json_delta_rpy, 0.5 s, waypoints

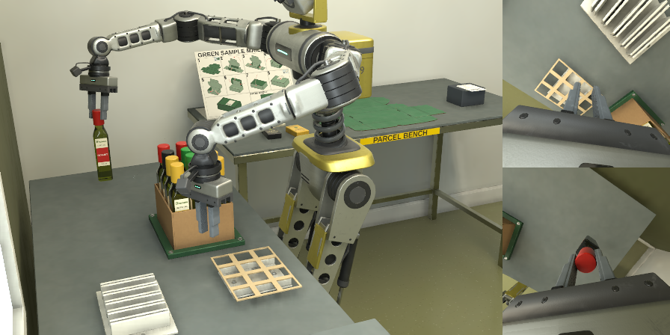R 598 -340 1005, 14 15 -98, 71 -70 0, 33. L 438 391 922, 0 0 -100, 52 -85 0, 22. Base. Camera 714 1587 1522, -28 -89 -35, -95 31 -3

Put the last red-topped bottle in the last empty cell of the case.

{"right": {"position": {"x": -115.1, "y": 131.0, "z": 81.8}, "rotation": {"roll": 0.0, "pitch": -0.1, "yaw": 1.1}, "grip": 0.21}, "left": {"position": {"x": -0.4, "y": -0.1, "z": 0.2}}}
